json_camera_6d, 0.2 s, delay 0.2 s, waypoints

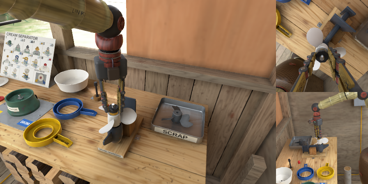R -87 47 598, -3 83 55, 94 -15 29, 35. Camera 579, 3 -83 -55
{"arm": {"position": [-0.087, 0.047, 0.598], "rotation": [-0.326, -0.531, 0.782, 0.945, -0.154, 0.289], "gripper": 0.035}}

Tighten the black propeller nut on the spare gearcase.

{"arm": {"position": [-0.087, 0.047, 0.597], "rotation": [0.163, -0.540, 0.826, 0.986, 0.115, -0.119], "gripper": 0.045}}
